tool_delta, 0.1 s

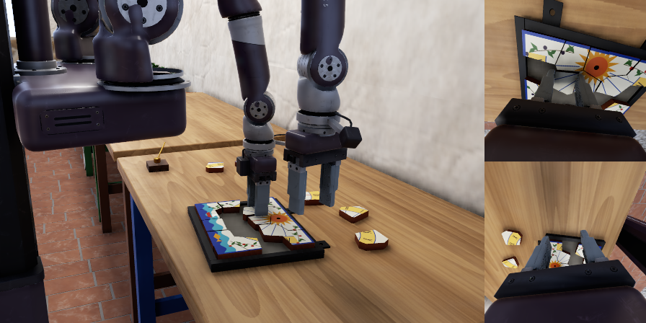R 120 286 716, -1 100 0, -83 -1 -56, 58. L 38 391 951, 0 100 0, 30 0 -95, 41. Base. Camera 431, 0 29 96, 100 -1 0

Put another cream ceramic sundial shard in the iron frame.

R500500500 L502502500500500500487 B500500500
